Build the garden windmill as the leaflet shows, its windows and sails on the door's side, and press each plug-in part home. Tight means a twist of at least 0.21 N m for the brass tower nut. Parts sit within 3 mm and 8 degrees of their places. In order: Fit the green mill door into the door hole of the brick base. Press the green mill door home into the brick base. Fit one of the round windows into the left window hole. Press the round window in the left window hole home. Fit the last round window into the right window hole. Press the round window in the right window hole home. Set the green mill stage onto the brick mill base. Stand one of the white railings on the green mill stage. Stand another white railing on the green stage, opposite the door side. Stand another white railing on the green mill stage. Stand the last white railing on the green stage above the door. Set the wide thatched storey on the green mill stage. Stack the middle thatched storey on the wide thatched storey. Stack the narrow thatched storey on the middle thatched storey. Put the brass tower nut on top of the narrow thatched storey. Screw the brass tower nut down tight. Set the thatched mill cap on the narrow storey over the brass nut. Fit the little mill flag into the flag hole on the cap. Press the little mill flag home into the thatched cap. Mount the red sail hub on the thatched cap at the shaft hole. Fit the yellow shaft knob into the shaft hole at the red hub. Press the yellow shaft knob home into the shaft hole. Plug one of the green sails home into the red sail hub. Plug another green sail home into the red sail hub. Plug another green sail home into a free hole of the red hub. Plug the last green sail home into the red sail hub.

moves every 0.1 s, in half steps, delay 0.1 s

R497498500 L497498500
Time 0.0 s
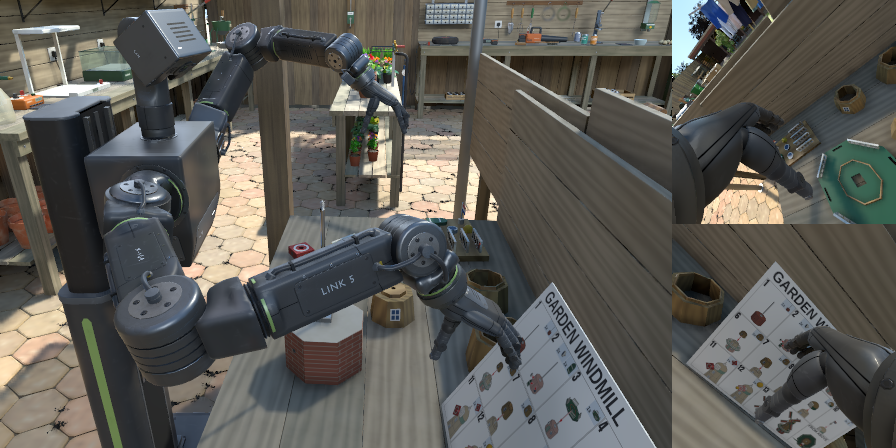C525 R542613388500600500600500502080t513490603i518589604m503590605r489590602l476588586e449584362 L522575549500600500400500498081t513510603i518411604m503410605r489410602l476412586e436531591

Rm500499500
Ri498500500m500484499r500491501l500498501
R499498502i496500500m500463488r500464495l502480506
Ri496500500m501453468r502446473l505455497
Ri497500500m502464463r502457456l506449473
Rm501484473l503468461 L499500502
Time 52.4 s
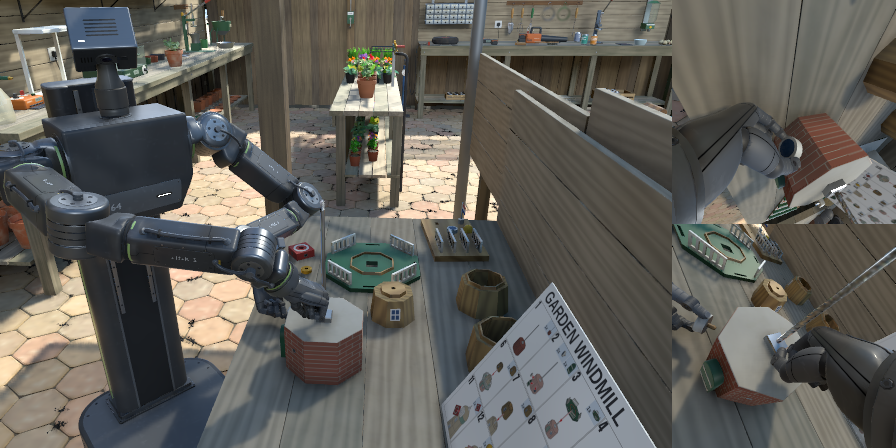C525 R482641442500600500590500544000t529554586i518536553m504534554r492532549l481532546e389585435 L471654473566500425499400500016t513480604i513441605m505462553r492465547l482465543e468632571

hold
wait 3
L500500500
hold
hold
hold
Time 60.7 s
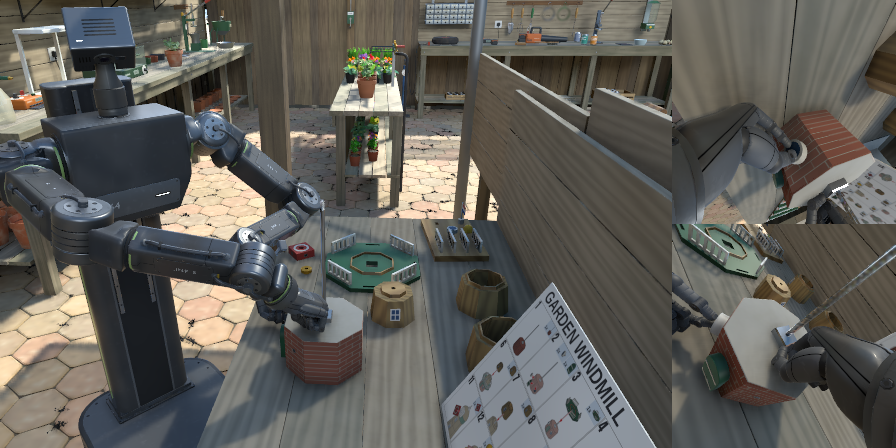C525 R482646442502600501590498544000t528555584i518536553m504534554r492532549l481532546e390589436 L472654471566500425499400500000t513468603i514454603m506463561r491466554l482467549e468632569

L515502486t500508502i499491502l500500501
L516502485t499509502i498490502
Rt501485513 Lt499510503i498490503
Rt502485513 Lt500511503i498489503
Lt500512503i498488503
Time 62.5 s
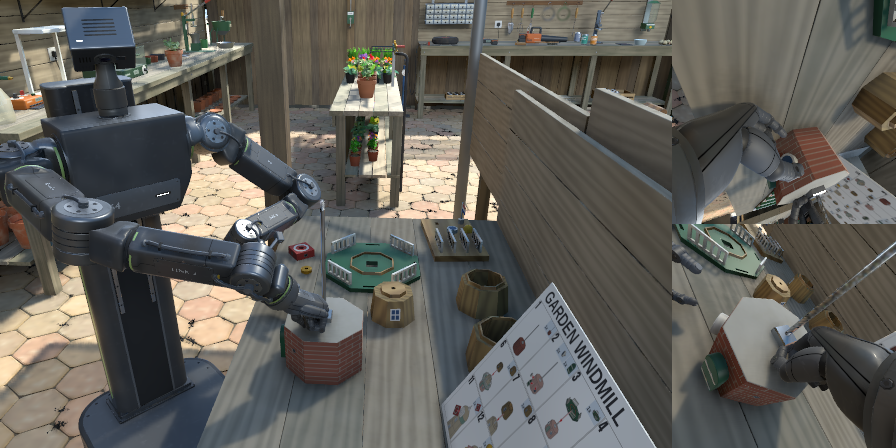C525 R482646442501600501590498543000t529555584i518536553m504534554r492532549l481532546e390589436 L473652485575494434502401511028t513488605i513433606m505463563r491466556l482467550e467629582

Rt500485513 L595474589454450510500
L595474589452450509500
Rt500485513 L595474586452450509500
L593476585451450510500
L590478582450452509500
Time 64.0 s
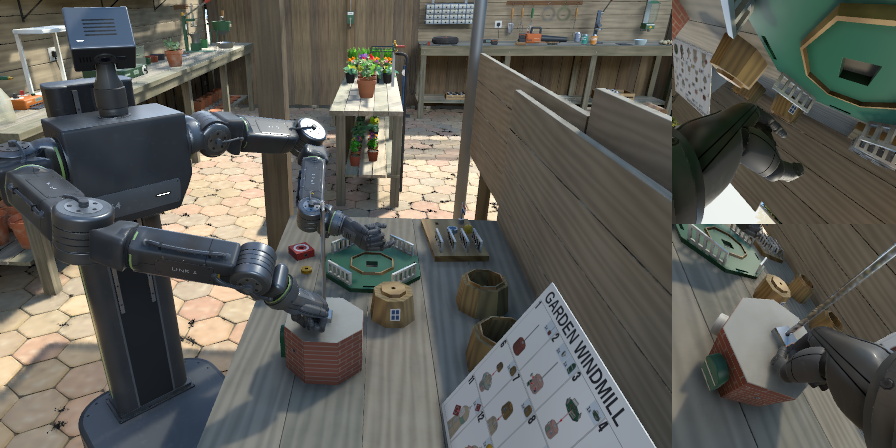C525 R482646442501600501590498543000t529555584i518536553m504534554r492532549l481532546e390589436 L527639539592500539464462585027t513488605i513433606m505463563r491466556l482467550e471595606

L563490558444464504500
L545494540460474503500
Rt500485513 L525496520477486501500
hold
hold
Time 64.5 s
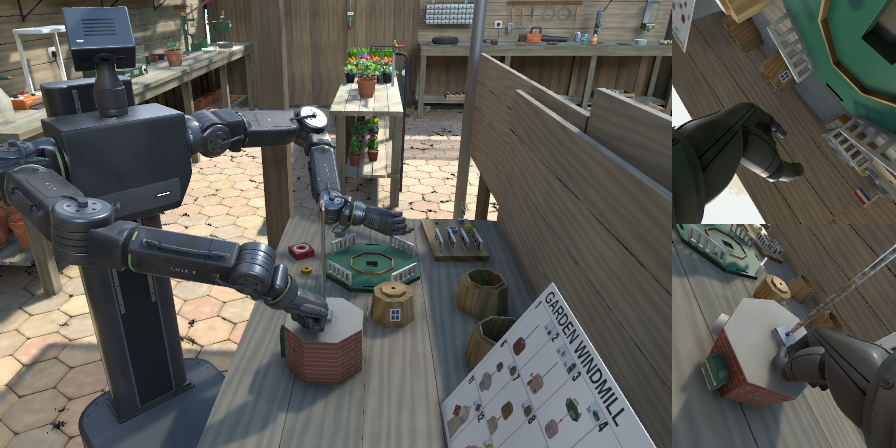C525 R482646442502600501590498544000t528555584i518536553m504534554r492532549l481532546e390589436 L538638550581519556445490583027t513488605i513433606m505463563r491466556l482467550e473587606

hold
hold
L520500517483488501500
L542498537462474501500
L557494553448466502500
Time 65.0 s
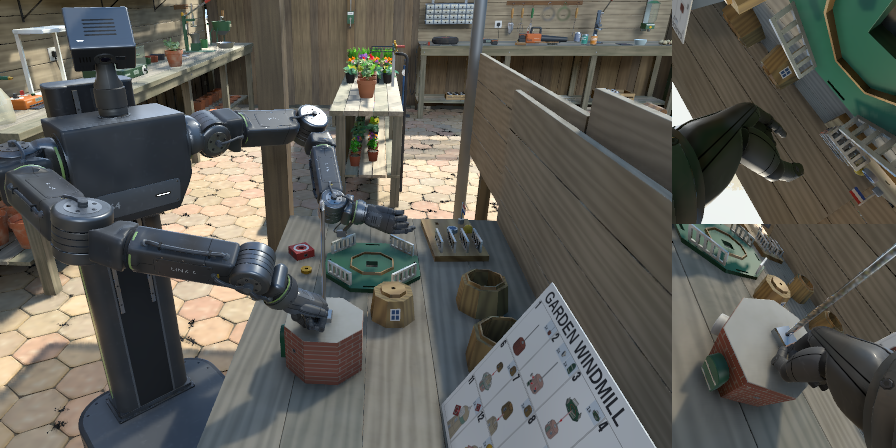C525 R482646442502600501590498544000t529555584i518536553m504534554r492532549l481532546e390589436 L539638551579522558442495581027t513488605i513433606m505463563r491466556l482467550e473586606

Rt500485512 L560494556442462502500
L559494554441462501500
L557496553439462500500
L555498553440462498500
L555498553440462498500
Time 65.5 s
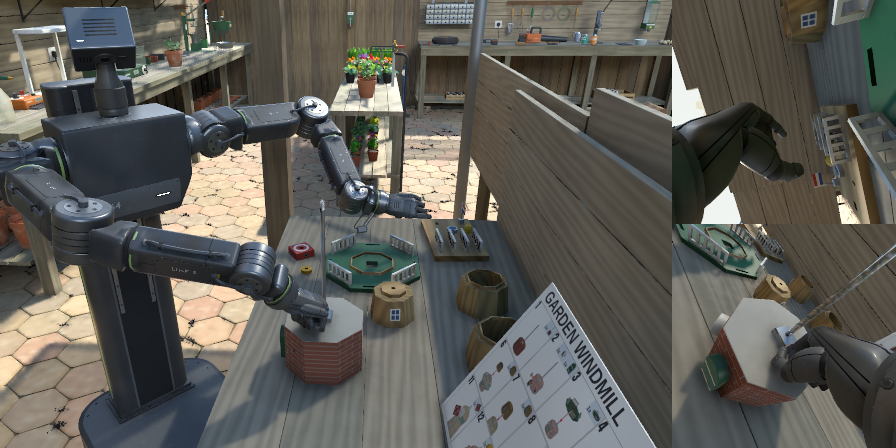C525 R482646442502600501590498544000t529555584i518536553m504534554r492532549l481532546e390589436 L551638563562549561423524559027t513488605i513433606m505463563r491466556l482467550e474580605

L552498550440462498500
L549500551442462497500
Rt500486512 L547502549442462497500
L546504548442462497500
Rt500487513 L543506545442462497500
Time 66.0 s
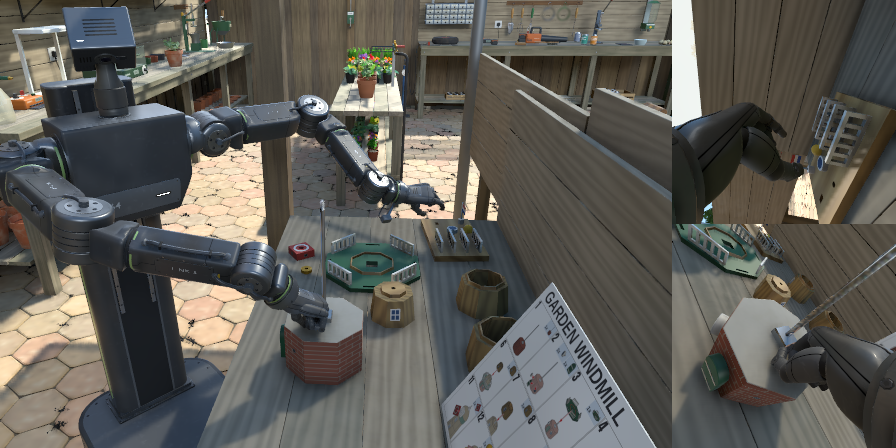C525 R482646442501600501590498544000t529554584i518536553m504534554r492532549l481532546e390589436 L561639574547573550412543520027t513488605i513433606m505463563r491466556l482467550e474579605

L540506546443462495500
L537510543443462495500
L535512542443462495500
L534514540443460495500
L531516538443460495500
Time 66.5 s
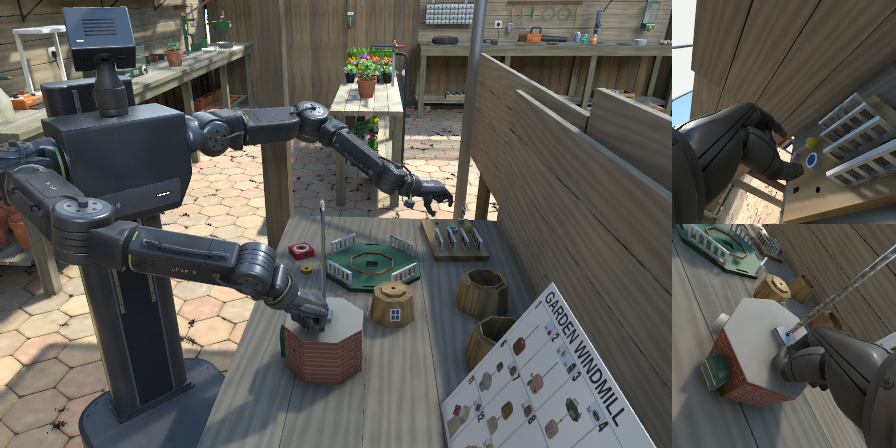C525 R482646442502600501590498544000t529555584i518536553m504534554r492532549l481532546e390589436 L569641583538588527414545476027t513488605i513433606m505463563r491466556l482467550e474583605

Rt501486513 L528518535443460495500
L525520532443460495500
L520522531443458495500
L519526530444458497500
L517526529444458497500
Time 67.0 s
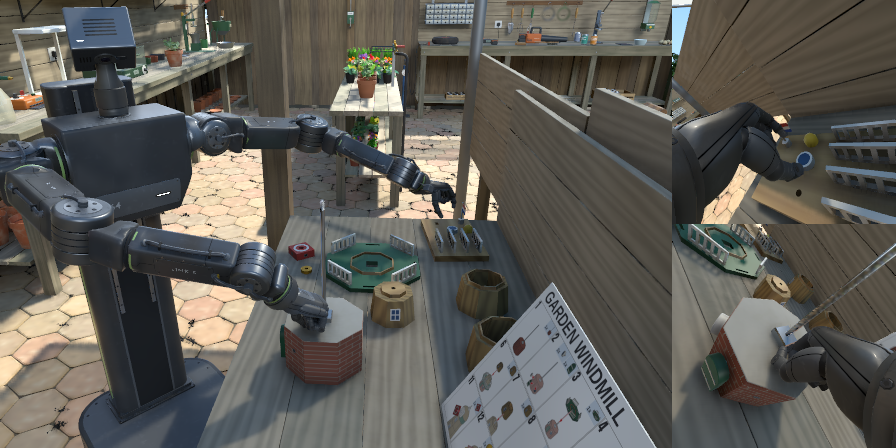C525 R482646442502600501590498544000t529555584i518536553m504534554r492532549l481532546e390589436 L574645589537593499428528436027t513488605i513433606m505463563r491466556l482467550e474591604

L517526526446458495500
L514524523453464496500
L513520519460470497500
Rt500486513 L508512512474480499500
hold
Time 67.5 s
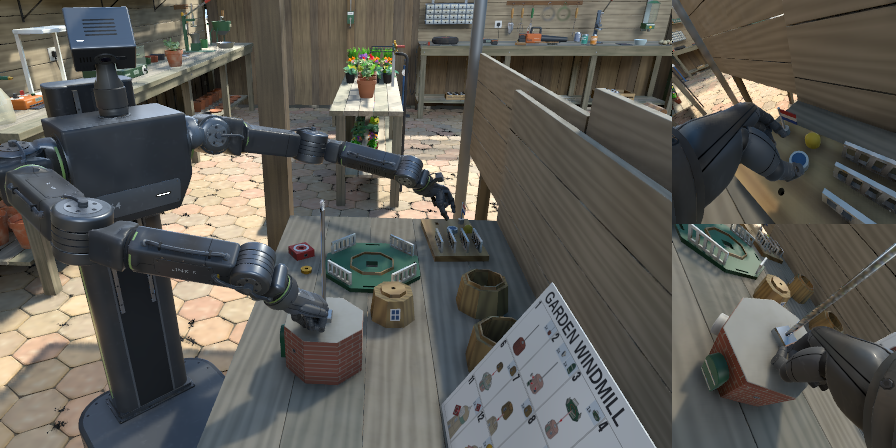C525 R482646442502600501590498544000t529555584i518536553m504534554r492532549l481532546e389589436 L578650594543587477449502414027t513488605i513433606m505463563r491466556l482467550e474600601

hold
L501502498
hold
hold
hold
L503518497501500498500
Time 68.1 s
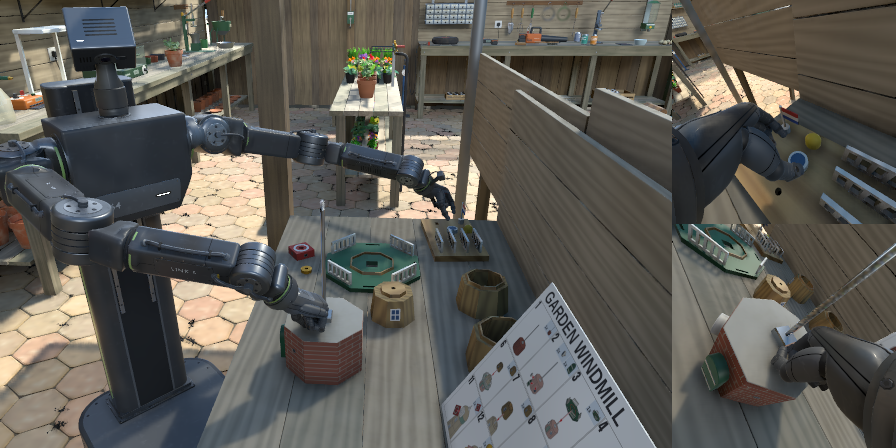C525 R482646442502600501590498544000t529555584i518536553m504534554r492532549l481532546e389589436 L578650595543587475451499413027t513488605i513433606m505463563r491466556l482467550e474601600

L507534495
L508546494
L509548492
Rt500486512 L509546492
L508542494
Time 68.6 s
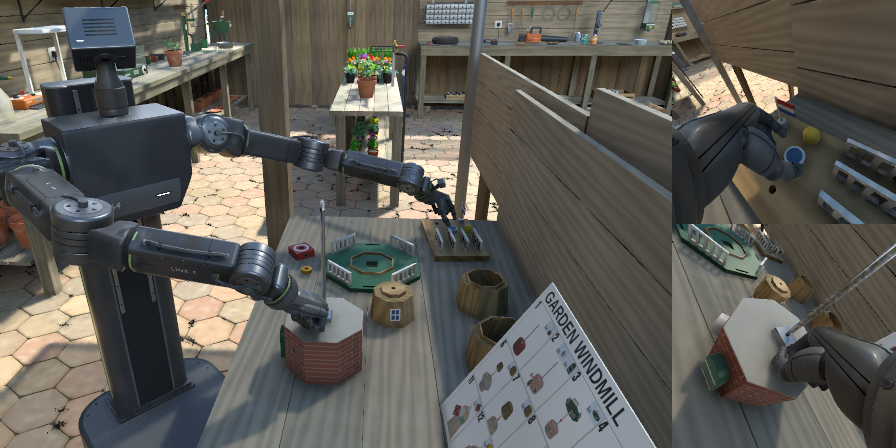C525 R482646442502600501590498544000t529555584i518536553m504534554r492532549l481532546e389589436 L579656594544586476451500413027t513488605i513433606m505463563r491466556l482467550e475605596

L505528494
hold
hold
L501504498
hold
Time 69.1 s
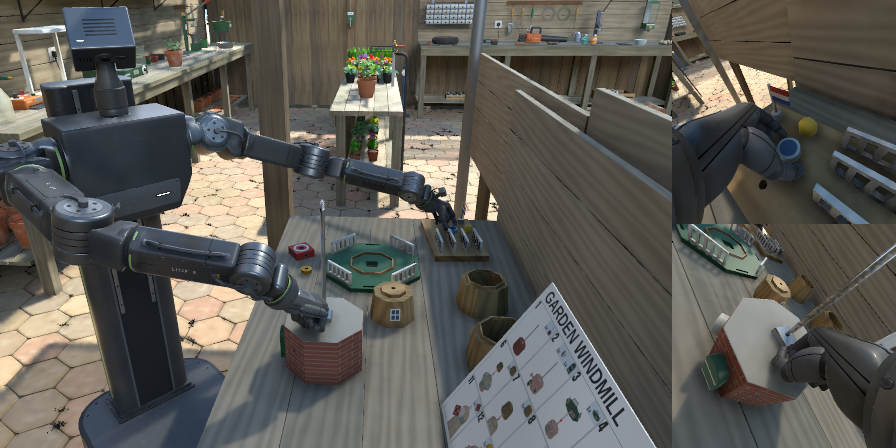C525 R482646442502600501590498544000t529555584i518536553m504534554r492532549l481532546e390589436 L580661593544586476451500413027t513488605i513433606m505463563r491466556l482467550e476609592

hold
Lt499500499
Lt499499499
L501504498
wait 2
Rt500486513 Lt500494500i500506500
Lt500489501i500511500
Lt500495500i500506499
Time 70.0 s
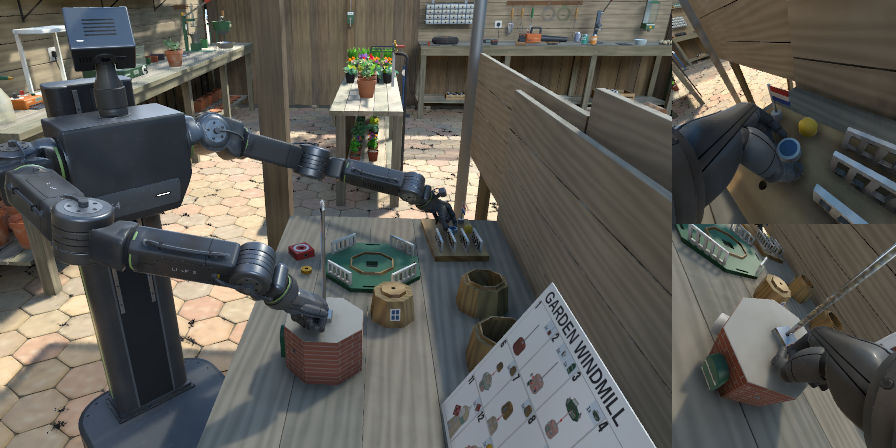C525 R482646442501600501590498544000t529555584i518536553m504534554r492532549l481532546e390589436 L580662593544586476451500413026t513488604i513434606m505463563r491466556l482467550e476609591

Lt500490498i501511497m501500497r500500498l500500498
Lt500484496i502515496
Lr500500497l501500498
Lm500500497l501500498
Lr500500498
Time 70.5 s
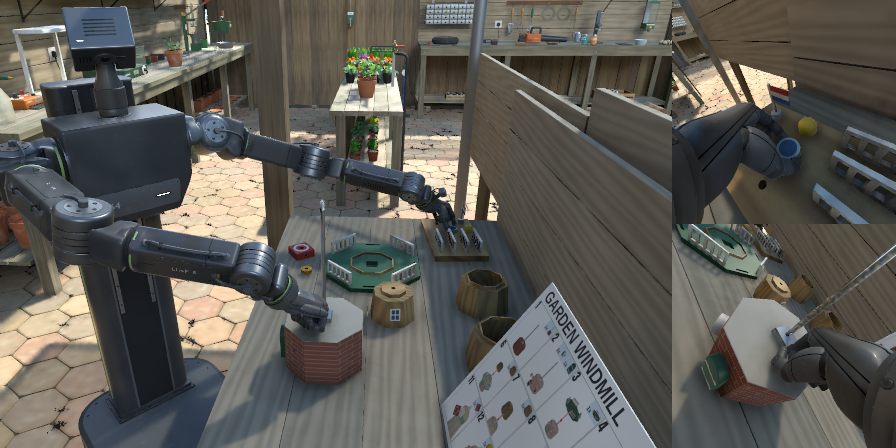C525 R482646442501600501590498544000t529555584i518536553m504534554r492532549l481532546e390589436 L580662593544586476451500413015t514481604i513442605m506463560r491466553l482467548e476609591

Lm500500497r500500498l500500498
Lm500500497r500500498l500500498
hold
Lm500500498r500500498l500499498
hold
Lm500499498r500499498l500499498
R498522499 L501500498
R498498499 L501478498
R497472500 L500456497
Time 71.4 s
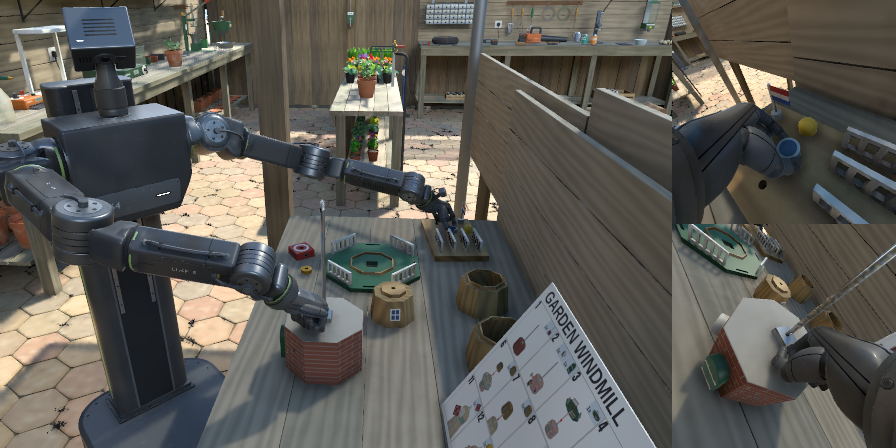C525 R482646442501600501590498544000t529555584i518536553m504534554r492532549l481532546e390589436 L580662593544586476451500413016t514481604i513442605m506462553r492466548l482465543e476609591

R494450498 L494440495504502498500t500490498i500508498r500499499l500499500
R488438495497502500500 L482436490504506495500t501494499i500504499
R478440492497504497500t500502499 L469442484508512494500m500500501r500499500e484444555
R469452486495508493500t500511492e467456468 L459452474511518491500i501506499l501501501e483420559
R460464479494512492500t500512490 L452462463515524486500t501492499i501508499e497364546
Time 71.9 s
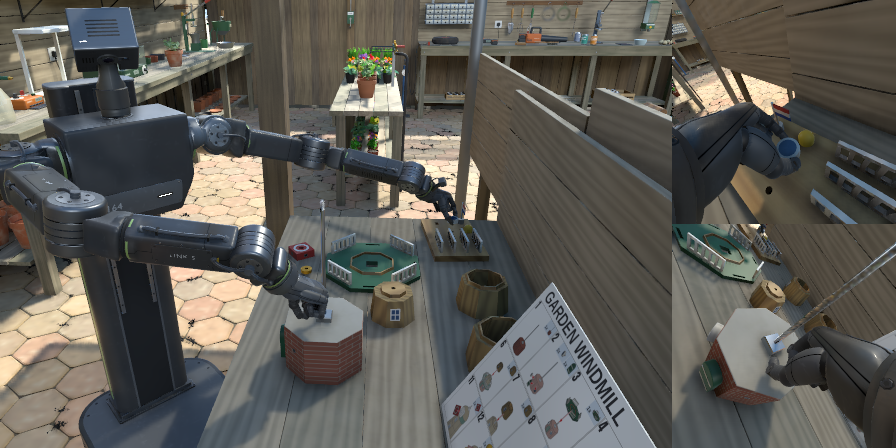C525 R481638442501600500590500543000t529543596i518536553m504534554r492532549l481532546e387583433 L579652592545586477449503414016t513481604i513441605m506462553r492465547l481465543e474602600

R451472471494516489500 L443472447516528488500t501490498i501510498e517318505
R444476467492518488500 L434478442518530489500t501488497i501512497m500500499r500499499l500499499e525324474
R429474456490524484500 L418478436522536487500t501487497i502513497e509354471
R410468445487530481500t500501499 L404468434524542481500t501486496i502514496e488400495
R394462439486534477500e385420458 L395460429527548478500e474436517
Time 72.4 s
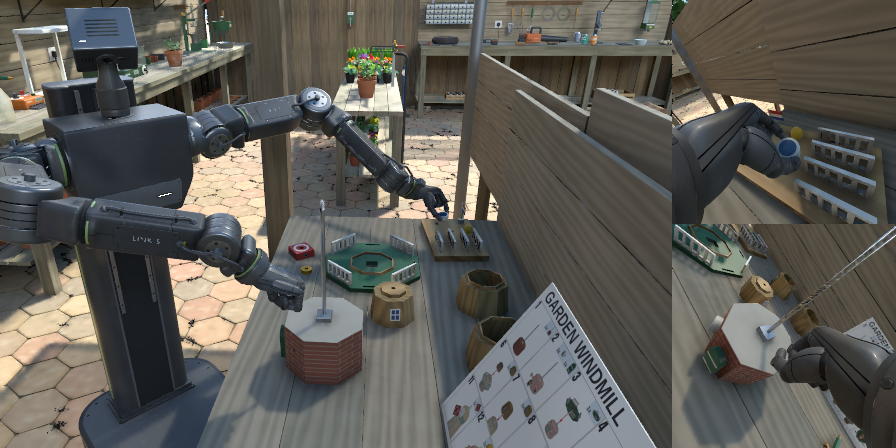C525 R472632435508599493595494532000t529554586i518536553m504534554r492532549l481532546e374573423 L568645581549584479435520427016t514480604i513441605m506462553r492464547l482465543e476571602

R384460438486536474500e374442462 L393456422528550477500e468460530
R383464440486536474500 L398458413530550475500e472480529
R384468435486536474500 L404460406531552474500
R385474431484538473500 L410464400532552472500
R385478428483540471500 L414466395532552472500
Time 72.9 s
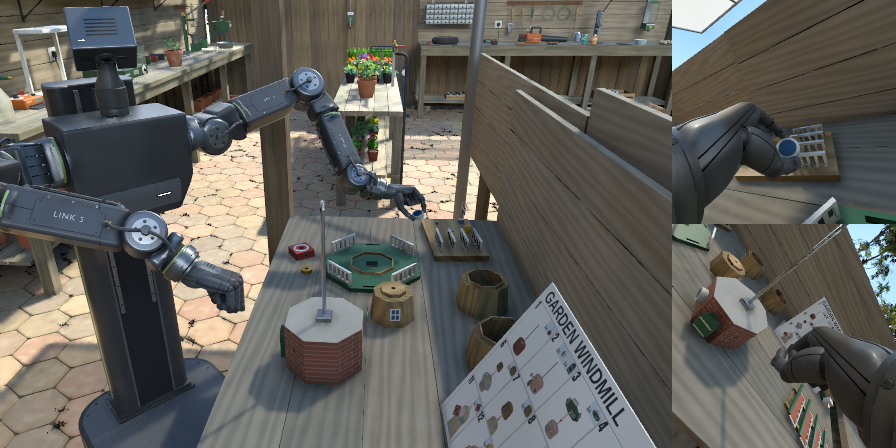C525 R450624422522595479597479509000t529554586i518536553m504534554r492532549l481532546e347563414 L547637565555580478420544460015t514480604i513442605m506462553r492464547l482464543e470560606

R385486428483540471500 L419468389531552474500
R383492427481540473500e367558506 L424472386529552473500
R383500427481542473500e375552515 L431476381529552473500
R383506427481542473500 L437480378529550473500
R383512427481540473500 L443482373528550474500
